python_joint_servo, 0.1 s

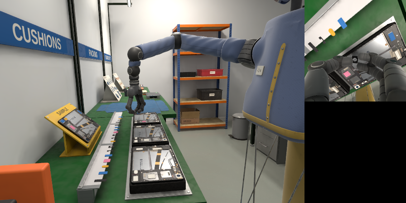R joints 116 55 -123 108 -74 10 -91, 717 -412 873, 0 0 -100, -62 -78 0, 10, tips 0 -18 158, 15 15 159, -15 15 160. Torso joints 602. Base. Camera 692 768 1163, -7 -98 -18, -100 7 -3
arm.servo_j([2.017, 0.956, -2.148, 1.882, -1.299, 0.175, -1.593])
arm.gripper.move(0.010)
arm.move_thumb(0.000, -0.018, 0.158)
arm.move_index(0.015, 0.015, 0.159)
arm.move_middle(-0.015, 0.015, 0.160)
torso.move(0.602)
base.move(0.000, 0.000, 0.000)

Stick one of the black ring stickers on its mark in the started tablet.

arm.servo_j([2.005, 0.988, -2.099, 2.004, -1.321, 0.149, -1.201])
arm.gripper.move(0.008)
arm.move_thumb(0.000, -0.016, 0.158)
arm.move_middle(-0.015, 0.013, 0.160)
